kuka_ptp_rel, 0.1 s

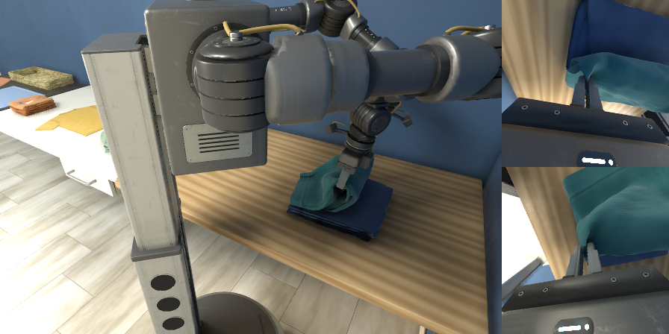R joints 92 4 -113 108 -59 1 -125, 394 -10 968, -12 12 -99, 69 72 0, 10. L joints 97 6 -127 78 -65 19 -63, 549 152 968, -13 12 -98, -69 -72 0, 4. Torso joints 855. Base. Camera 7 -649 1460, 17 83 -53, 98 -20 -1

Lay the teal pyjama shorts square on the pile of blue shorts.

R: PTP_REL {A1 -0.13, A2 0.12, A3 -0.12, A4 -0.20, A5 0.08, A6 -0.03, A7 -0.32}
R: GRIP(7.1)
L: PTP_REL {A1 -0.20, A2 -0.27, A3 -0.14, A4 -0.64, A5 0.06, A6 0.17, A7 -0.28}
